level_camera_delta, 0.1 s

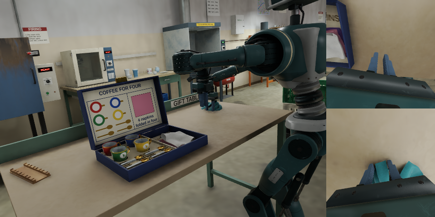R 288 433 1609, 0 100 0, -70 0 72, 39. L 190 303 1240, -1 100 0, 85 1 53, 16. Base. Camera 449, -2 24 97, 100 10 0

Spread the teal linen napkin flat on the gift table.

R500502501500500500500 L500500500 B500500500
